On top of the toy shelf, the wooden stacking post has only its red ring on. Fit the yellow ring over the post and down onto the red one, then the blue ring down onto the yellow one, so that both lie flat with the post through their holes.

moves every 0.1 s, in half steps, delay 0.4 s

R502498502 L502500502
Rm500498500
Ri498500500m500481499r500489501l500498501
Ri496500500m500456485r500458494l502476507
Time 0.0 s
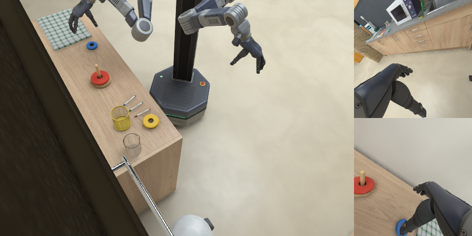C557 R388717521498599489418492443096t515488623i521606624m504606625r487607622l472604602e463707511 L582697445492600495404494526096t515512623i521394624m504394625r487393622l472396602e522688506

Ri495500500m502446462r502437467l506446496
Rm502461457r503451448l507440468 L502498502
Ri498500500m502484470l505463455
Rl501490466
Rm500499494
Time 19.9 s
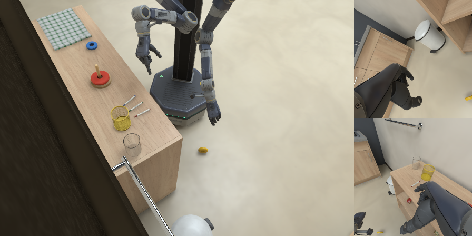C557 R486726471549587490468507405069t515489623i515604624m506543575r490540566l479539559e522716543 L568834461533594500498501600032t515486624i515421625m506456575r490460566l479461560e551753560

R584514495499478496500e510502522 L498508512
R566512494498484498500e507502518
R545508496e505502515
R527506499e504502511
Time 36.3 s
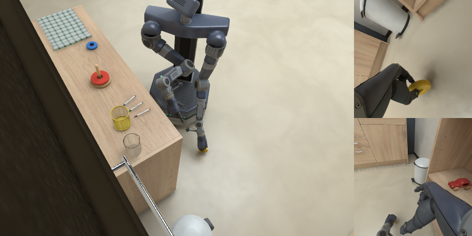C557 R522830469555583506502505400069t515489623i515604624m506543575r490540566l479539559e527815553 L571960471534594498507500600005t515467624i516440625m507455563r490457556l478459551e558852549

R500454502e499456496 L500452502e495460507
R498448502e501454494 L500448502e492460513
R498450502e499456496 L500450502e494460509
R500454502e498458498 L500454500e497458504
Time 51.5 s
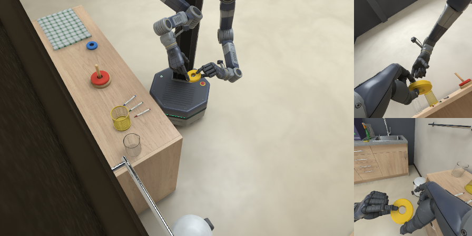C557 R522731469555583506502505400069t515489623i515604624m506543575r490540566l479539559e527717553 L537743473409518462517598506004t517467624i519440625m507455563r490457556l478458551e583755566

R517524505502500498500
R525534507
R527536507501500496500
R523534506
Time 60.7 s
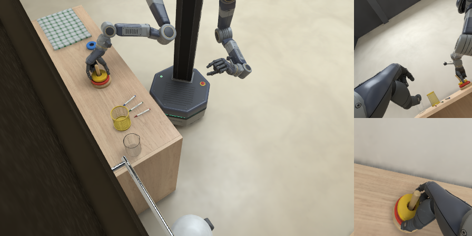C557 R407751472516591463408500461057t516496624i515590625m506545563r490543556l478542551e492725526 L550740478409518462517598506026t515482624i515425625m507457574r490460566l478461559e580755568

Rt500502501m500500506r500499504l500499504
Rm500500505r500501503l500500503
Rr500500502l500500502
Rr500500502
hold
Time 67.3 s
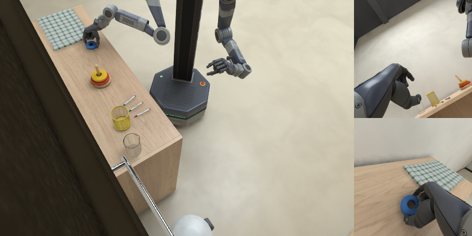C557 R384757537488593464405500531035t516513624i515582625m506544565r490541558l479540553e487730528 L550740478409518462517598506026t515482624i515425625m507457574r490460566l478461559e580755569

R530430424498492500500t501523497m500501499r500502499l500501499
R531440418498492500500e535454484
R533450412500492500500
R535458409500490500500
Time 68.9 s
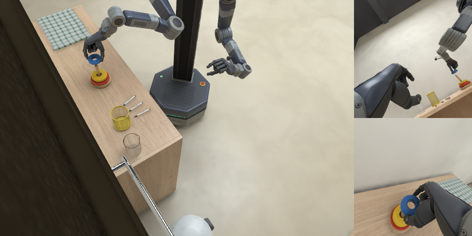C557 R408725474495593463401500513036t515512625i515582625m506545562r490543556l478542551e501710521 L551740478409518462517598506026t515482624i515425625m507457574r490460566l478461559e580755569

hold
hold
hold
R497500506
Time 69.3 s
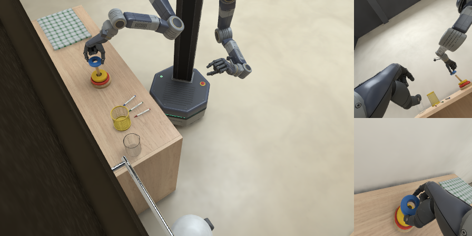C557 R408725472495593463401500514036t515513625i515582625m506545562r490543556l478542551e501710521 L551740478409518462517598506026t515482624i515425625m507457574r490460566l478461559e580755569

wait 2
R500498502
hold
R500500502
R500504500
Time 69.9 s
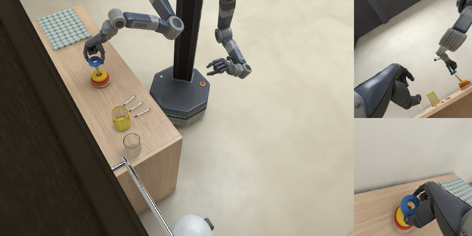C557 R408725473495593463401500514036t515513625i515582625m506545562r490543556l478542551e501710521 L551740478409518462517598506026t515482624i515425625m507457574r490460566l478461559e580755569

R500510500
R500516500
R500522502
R500526502
R500534502e504514511
R500546502
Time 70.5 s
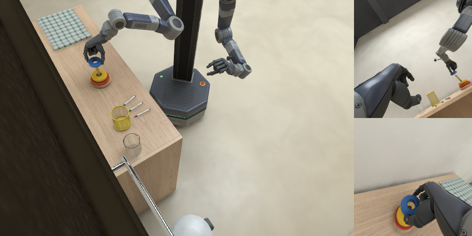C557 R408726472495593463401500514036t515513625i515582625m506545562r490543556l478542551e501711521 L551740478409518462517598506026t515482624i515425625m507457574r490460566l478461559e580755569

R500552502
R499554504
R500544502
R500528502
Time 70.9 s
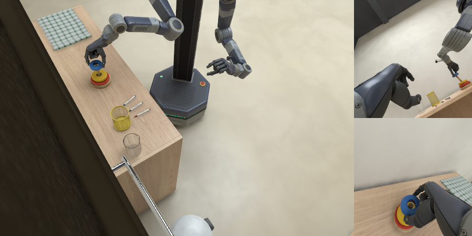C557 R408732472495593463401500514036t515513625i515582625m506545562r490543556l478542551e502714523 L551740478409518462517598506026t515482624i515425625m507457574r490460566l478461559e580755569

R500514502
R499508504
Rt500512499i501488499
R500500502t501500500i500499500
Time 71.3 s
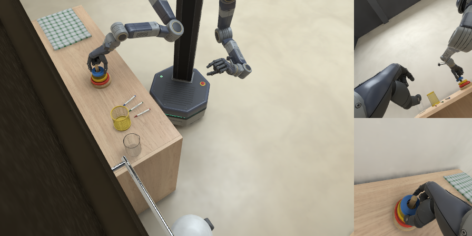C557 R408744472495593463401500513036t515513625i515582625m506545562r490543556l478542551e502720527 L550740478409518462517598506026t515482624i515425625m507457574r490460566l478461559e580755568

Rt500499500i500502500
Rt500498500i500503500
Rt499497500i500503500
Rt499491500i500507500m500499503r500499502l500499501
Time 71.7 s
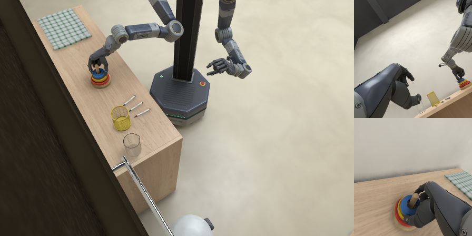C557 R408746472495593463401500514038t515511625i515583625m506545562r490543556l478542551e501721528 L551740478409518462517598506026t515482624i515425625m507457574r490460566l478461559e580755568

Rt500489500i500508500m500499506r500496504l501498505
Rt500492500r500499505l500499504
Rm500500506r500499503l501498504
Rm500500505r500501504l501499504
Rm500499505l501499504
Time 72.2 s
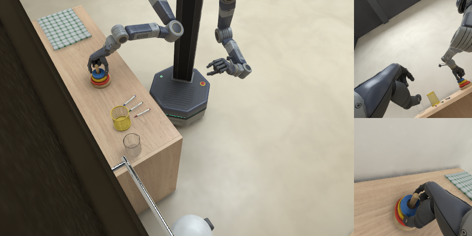C557 R408746472495593463401500514045t515507625i515588625m506545563r490543556l478542551e502721528 L551740478409518462517598506026t515482624i515425625m507457574r490460566l478461559e580755568

Rr500500503
Rr500500502
hold
Rr500499501
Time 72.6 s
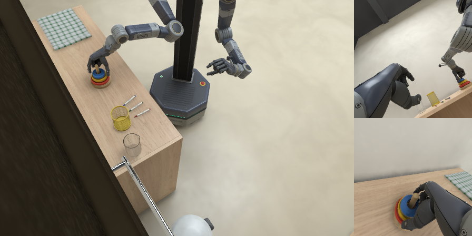C557 R408746472495593463401500514055t515499625i515594625m506544572r490541563l479539557e501721528 L551740478409518462517598506026t515482624i515425625m507457574r490460566l478461559e580755568

R499492506r500499501
R500476512
R504452521e510474488
R506428534
R510414547
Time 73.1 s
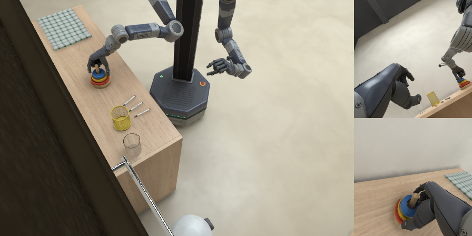C557 R408746472495593463401500514055t515499625i515594625m506543574r490541565l479539559e502721528 L551740478409518462517598506026t515482624i515425625m507457574r490460566l478461559e580755568

R516412558
R521424563
R523442563
R522460555e521480506
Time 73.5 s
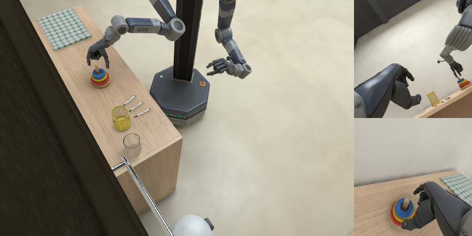C557 R409731479495593462401500514055t515499625i515594625m506543574r490540566l479539559e504715525 L551740478409518462517598506026t515482624i515425625m507457574r490460566l478461559e580755569

R517478542
R509490526
hold
hold
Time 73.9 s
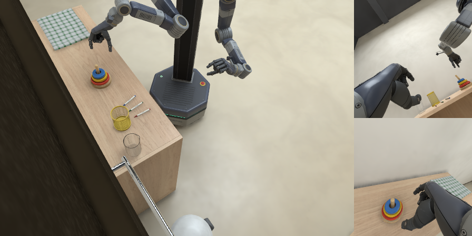C557 R414718492495592462401500514055t515499625i515594625m506543574r490540566l479539559e509710526 L551740478409518462517598506026t515482624i515425625m507457574r490460566l478461559e580755568

hold
hold
hold
hold
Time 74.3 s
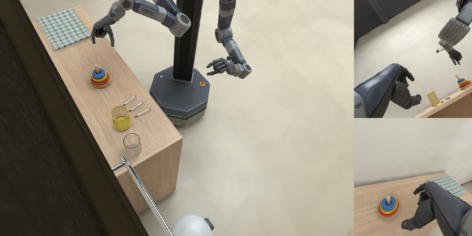C557 R416717495495593463401500514055t515499625i515594625m506543574r490540566l479539559e510709526 L551740478409518462517598506026t515482624i515425625m507457574r490460566l478461559e580755569

hold
hold
hold
hold
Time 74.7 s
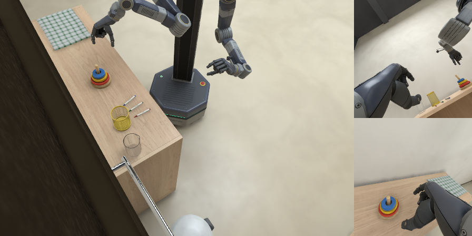C557 R415717495495593463401500514055t515499625i515594625m506543574r490540566l479539559e510709526 L551740478409518462517598506026t515482624i515425625m507457574r490460566l478461559e580755569

hold
hold
hold
hold
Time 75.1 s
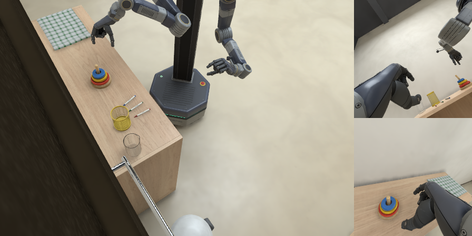C557 R415717495495593463401500514055t515499625i515594625m506543574r490540566l479539559e510709526 L551740478409518462517598506026t515482624i515425625m507457574r490460566l478461559e580755568

done
